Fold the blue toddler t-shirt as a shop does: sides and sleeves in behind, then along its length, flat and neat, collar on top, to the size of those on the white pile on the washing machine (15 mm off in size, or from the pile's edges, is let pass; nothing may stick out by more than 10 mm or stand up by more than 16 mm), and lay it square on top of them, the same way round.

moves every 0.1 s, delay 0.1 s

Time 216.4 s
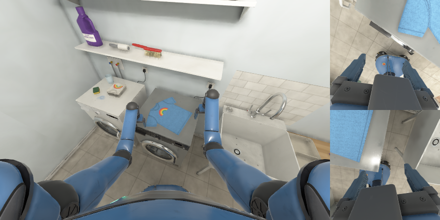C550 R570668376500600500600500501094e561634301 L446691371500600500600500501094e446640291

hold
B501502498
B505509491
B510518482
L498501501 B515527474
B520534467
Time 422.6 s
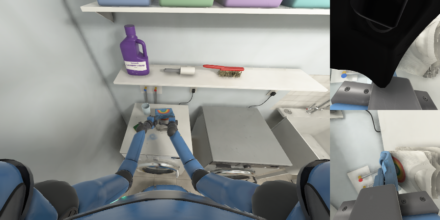C550 R513692394501547588500588453007e544648271 L484692393542543580500588453006e450649269

R500512490 L501512491502500500500
R501511491501500500500 L501512491
R501511492 L500511491
R501511492501500500500 L500510492501500500500
R500510493 L500510494
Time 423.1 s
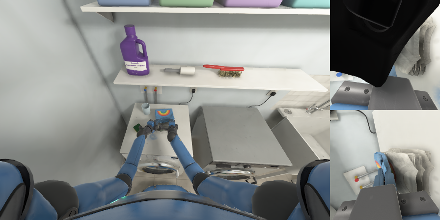C550 R513699389501545589500589455007e545649268 L484699388542541581500589455006e449649266

R500509494501500500500 L501509494501500500500
R500509495 L501509495
R500508496 L500508495501500500500
R500507496501500500500 L500507496
R500506496 L500507496
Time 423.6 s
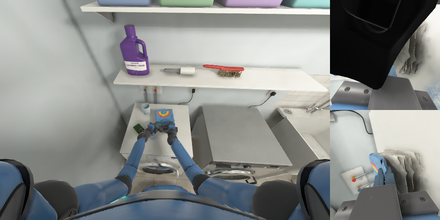C550 R513704386501544590500590456007e545649267 L485704386542540582500590457006e449649265

R500505497 L501505497501500500500
R501503498
L500501499
R500500500
R500500500
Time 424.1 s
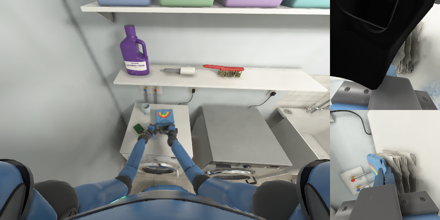C550 R514705386501544590499590456007e545649267 L485705385542539582500590457006e449650265

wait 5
L500499499
R500499498
L500500498
R500500498500500500505
R500498500 L500499498
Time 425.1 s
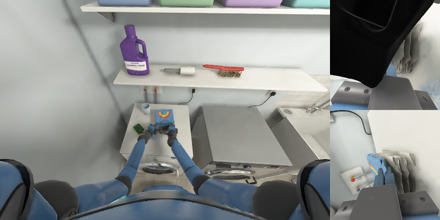C550 R514705385501544590499590456007e546649266 L485705385542539582500590457006e449650264

R500496501501500500514
R501496502
R500496502500500500521
R500496502
R500496501
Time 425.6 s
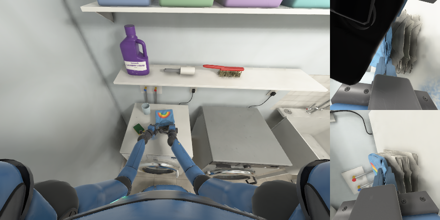C550 R514703386501544590499590456028e546649266 L485705384542539582500590457006e449650264

hold
hold
R500500498498500499500
R500500497497499499500
R501500496495499500500
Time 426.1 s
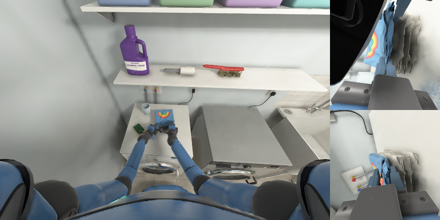C550 R514703385500547588501588453028e546649266 L485705384542539582500590457006e449650264

R501500495494500500500
R500501494493500500500
R500501493493499500500
R500500492494499500500
R500501491494500500500
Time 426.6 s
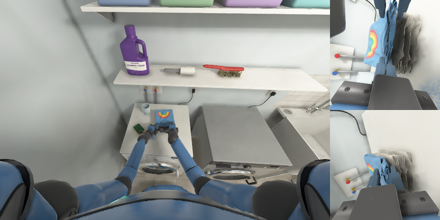C550 R514703382500557582501582443028e547650264 L485705384542539582500590457006e449650264

R500501490495500500500
R500500490496500500500
R501500491497500500500
R501500493497500500500
R501501493
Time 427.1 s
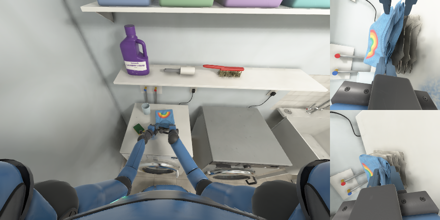C550 R514704377500563578501578437028e548650261 L485705385542539582500590457006e449650264

R500500495498500500500
R500500497
hold
hold
hold
R501496499
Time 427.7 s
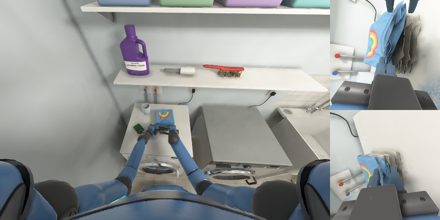C550 R514704376500564577501577436028e549650260 L485705384542539582500590457006e449650264

R501492499500500501496
R501491499499500501500
R501490498499500500492
R500489499499500500500
R499489500499500500493
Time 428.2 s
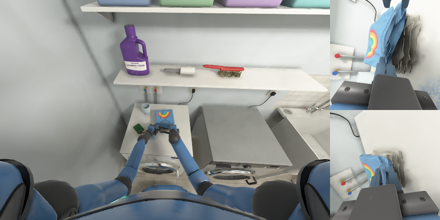C550 R515699375499565576501576435020e549651259 L485705385542539582500590457006e449650264

R500489505499501500500
R499489511498500500495
R498490518498500500500
R498492523498500500500
R499495524498500500500
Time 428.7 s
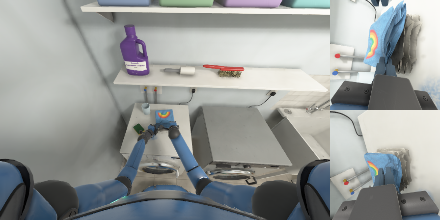C550 R514694381499567574500574433006e546649266 L485705385542539582500590457006e449650264

R499498523498500500494
R498500522
R498499522499500500500
R498499521499500500500
R498500520499500500500
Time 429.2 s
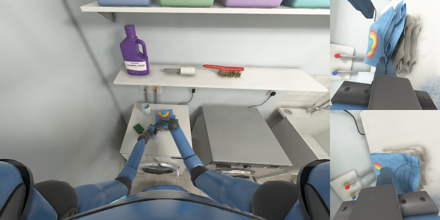C550 R513693394499569572500572431000e542645279 L485705384542539582500590457006e449650264

R498501518499500500500
R499500515499500500500
R500500508
hold
hold
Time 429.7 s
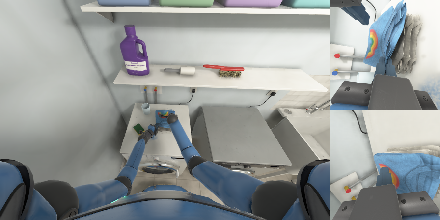C550 R513694402500571571500571429000e540642285 L485705384542539582500590457006e449650264

hold
R499502500
R498506500
R497509499
R497511499
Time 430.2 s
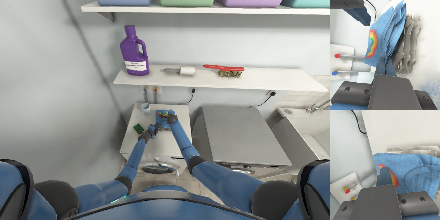C550 R512696401500570571500571430000e540642286 L485705384542539582500590457006e449650264

R497512499
R497511499
R497510499
R498507499
R499504499
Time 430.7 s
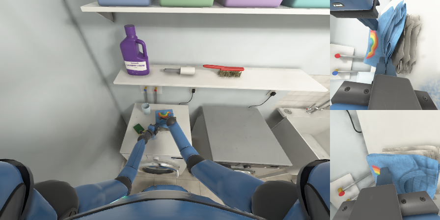C550 R510701401500570571500571430000e539641287 L485705385542539582500590457006e449650264

hold
hold
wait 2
R500501500
R500502500
R500502500
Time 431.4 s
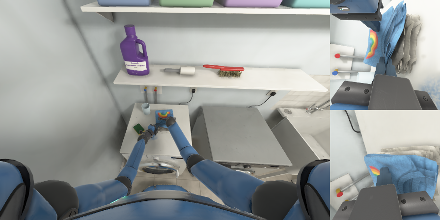C550 R510703401500570571500571430000e539641287 L485705384542539582500590457006e449650264

R500502499
hold
R500502500
R500502500
R500502500
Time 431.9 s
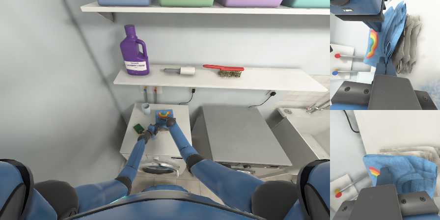C550 R510704401500570571500571430000e539641288 L485705385542539582500590457006e449650264

hold
R500501500
R500501500
R500502500
R500502500
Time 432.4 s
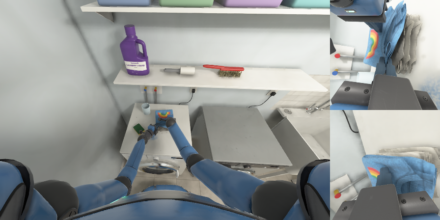C550 R510705401500570571500571430000e539640288 L485705385542539582500590457006e449650264

R500502500
R500502500499500500500
hold
hold
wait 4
L500498501500500500506
